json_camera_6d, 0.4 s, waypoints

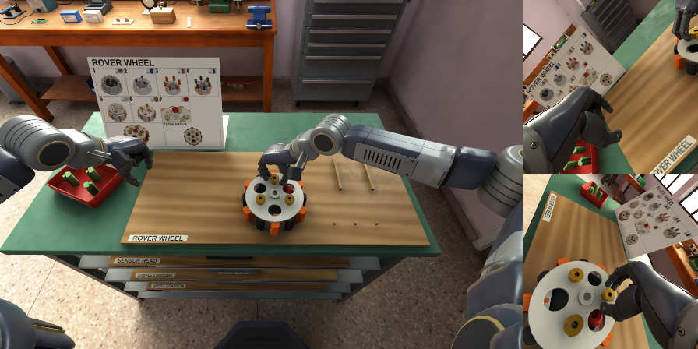R 36 11 680, 0 62 79, -86 -40 32, 30, tips 15 24 125, 24 69 125, 7 69 126, -10 40 63, -21 39 59. L -294 -3 592, 0 61 79, -26 76 -59, 23, tips 15 -20 125, 15 -73 126, 7 -44 74, -10 -40 66, -21 -39 60. Base. Head 0 52. Camera 639, 0 -61 -79
{"right": {"position": [0.036, 0.011, 0.680], "rotation": [-0.515, 0.676, -0.528, -0.857, -0.404, 0.320], "gripper": 0.030, "thumb": [0.015, 0.024, 0.125], "index": [0.024, 0.069, 0.125], "middle": [0.007, 0.069, 0.126], "ring": [-0.010, 0.040, 0.063], "little": [-0.021, 0.039, 0.059]}, "left": {"position": [-0.294, -0.003, 0.592], "rotation": [0.964, 0.211, -0.160, -0.265, 0.761, -0.592], "gripper": 0.023, "thumb": [0.015, -0.020, 0.125], "index": [0.015, -0.073, 0.126], "middle": [0.007, -0.044, 0.074], "ring": [-0.010, -0.040, 0.066], "little": [-0.021, -0.039, 0.060]}, "base": [0.000, 0.000, 0.000], "head": [0.002, 0.907]}

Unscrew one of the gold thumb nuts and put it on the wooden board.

{"right": {"position": [0.036, 0.010, 0.680], "rotation": [-0.924, 0.303, -0.232, -0.382, -0.730, 0.566], "gripper": 0.030, "thumb": [0.015, 0.024, 0.125], "index": [0.024, 0.070, 0.125], "middle": [0.006, 0.069, 0.126], "ring": [-0.010, 0.040, 0.065], "little": [-0.021, 0.039, 0.059]}, "left": {"position": [-0.294, -0.004, 0.591], "rotation": [0.964, 0.211, -0.160, -0.265, 0.761, -0.592], "gripper": 0.023, "thumb": [0.015, -0.020, 0.125], "index": [0.014, -0.073, 0.126], "middle": [0.006, -0.043, 0.074], "ring": [-0.010, -0.040, 0.066], "little": [-0.021, -0.039, 0.060]}, "base": [0.000, 0.000, 0.000], "head": [0.003, 0.907]}
